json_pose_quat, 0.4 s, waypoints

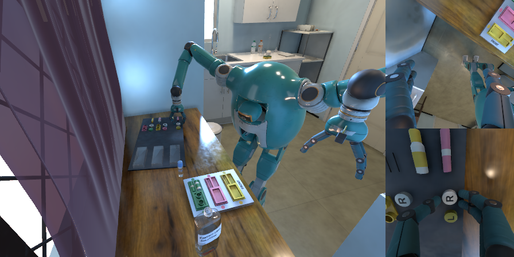R 236 -489 28, 0 0 -100, -79 62 0, 33, tips 0 -26 145, 12 24 146, -12 24 146. L 341 398 303, 0 0 -100, 0 -100 0, 126, tips 0 75 145, 12 -74 147, -12 -74 147. Base. Camera 935 433 689, -57 -63 -53, -73 68 -2
{"right": {"position": [0.236, -0.489, 0.028], "rotation": [0.001, -0.437, 0.899, -0.002], "gripper": 0.033, "thumb": [0.000, -0.026, 0.145], "index": [0.012, 0.024, 0.146], "middle": [-0.012, 0.024, 0.146]}, "left": {"position": [0.341, 0.398, 0.303], "rotation": [0.000, 1.000, 0.000, 0.000], "gripper": 0.126, "thumb": [0.000, 0.075, 0.145], "index": [0.012, -0.074, 0.147], "middle": [-0.012, -0.074, 0.147]}, "base": [0.000, 0.000, 0.000]}

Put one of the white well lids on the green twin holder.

{"right": {"position": [0.236, -0.489, 0.022], "rotation": [0.001, -0.433, 0.901, -0.002], "gripper": 0.015, "thumb": [0.000, -0.022, 0.145], "index": [0.012, 0.020, 0.146], "middle": [-0.012, 0.020, 0.146]}}
